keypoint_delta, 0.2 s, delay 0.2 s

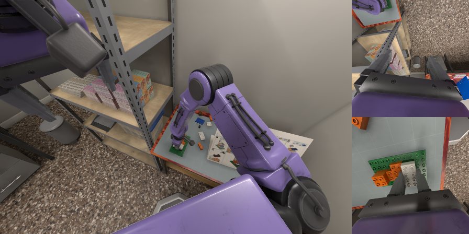R 16 712 341, 0 100 1, -41 1 -91, 31. L -168 136 159, -22 95 20, -69 -1 -73, 94. Base. Camera 757, 0 78 63, 100 0 0

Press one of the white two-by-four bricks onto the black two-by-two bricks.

R500499500506500514494500487 L500500504499500500499501500 B500500500
